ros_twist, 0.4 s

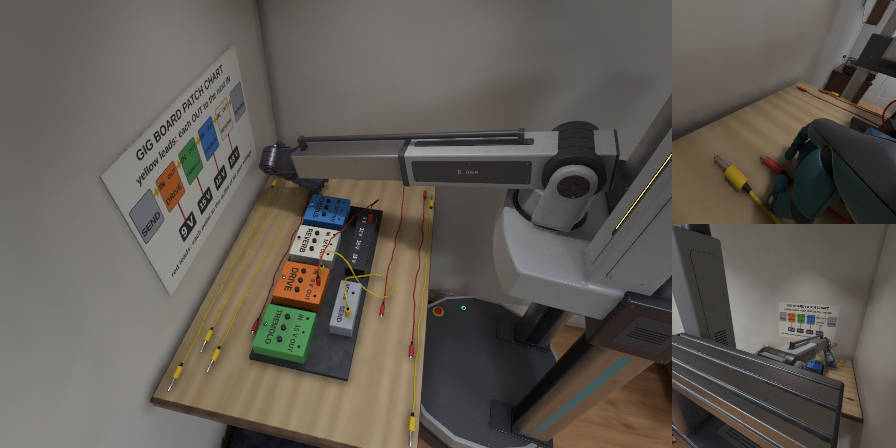R 722 -165 20, 13 -37 -92, -94 -34 0, 8, tips 17 29 104, 18 67 105, 7 36 87, -8 31 78, -18 32 71. Base. Camera 290 777 902, 24 -65 -72, -94 -33 -1

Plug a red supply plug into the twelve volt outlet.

twist: {linear: {x: 0.003, y: -0.027, z: -0.034}, angular: {x: 0.00, y: 0.00, z: 0.00}}
gripper: {position: 0.008}
thumb: {thumb_x: 0.000, thumb_y: 0.000, thumb_z: 0.000}
index: {index_x: 0.000, index_y: 0.000, index_z: 0.000}
middle: {middle_x: 0.000, middle_y: 0.000, middle_z: 0.000}
ring: {ring_x: 0.000, ring_y: 0.000, ring_z: 0.000}
little: {little_x: 0.000, little_y: 0.000, little_z: 0.000}
cmd_vel: {linear: {x: 0.000, y: 0.000}, angular: {z: 0.000}}
